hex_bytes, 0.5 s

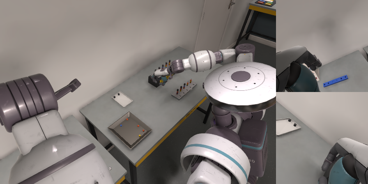R 145 1041 1168, -7 100 5, -83 -9 55, 6, tips 24 39 133, 26 77 136, 9 54 92. L -280 455 304, 0 100 0, 83 0 -56, 119, tips 21 14 152, 30 -130 154, 6 -130 154. Base. Camera 1130, -1 70 72, 100 2 0

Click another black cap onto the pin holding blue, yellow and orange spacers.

B90C8F90480383052FF23800800800800800800800800800800800800800800800000800800800800800800800800800800800800
